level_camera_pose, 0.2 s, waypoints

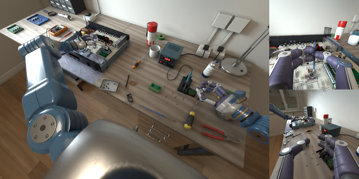R 299 427 266, -55 17 82, 83 0 56, 21, tips 0 -20 145, 12 18 147, -12 18 147. L -293 502 739, 71 17 68, 69 0 -72, 0, tips 0 9 130, 12 -6 131, -12 -6 131. Camera 607, -1 86 52, 100 1 0
R575607317445517582583500556021t500500500i500500500m500500500 L427625435571517568569500428000t500500500i500500500m500500500

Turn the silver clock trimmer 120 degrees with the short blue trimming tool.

R575607317445517581583501556021 L427626435569517570571500430000t500479482i500518487m500517487
